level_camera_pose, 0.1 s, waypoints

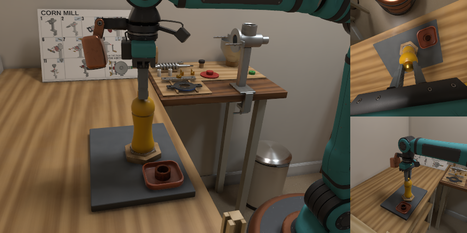R -62 262 639, 0 100 0, 14 0 -99, 24. Camera 454, 2 45 89, 100 -4 0
R484565410500600500514500401024

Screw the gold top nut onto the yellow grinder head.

R484565410500600500440500420014
